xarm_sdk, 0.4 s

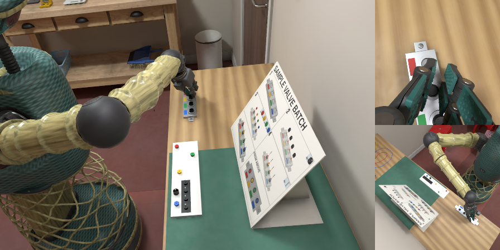R 616 237 50, 16 50 -85, 95 -30 0, 16. Base. Camera 839 -838 766, -18 75 -64, 98 15 -10
arm.set_servo_cartesian([615.6, 237.5, 49.6, 180.0, -31.8, 72.6])
arm.set_gripper_position(121)
base.move(0.0, 0.0, 0.0)

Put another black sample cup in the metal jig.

arm.set_servo_cartesian([615.7, 237.2, 43.4, 179.9, -31.9, 72.7])
arm.set_gripper_position(3)
base.move(-0.2, 0.0, 0.0)
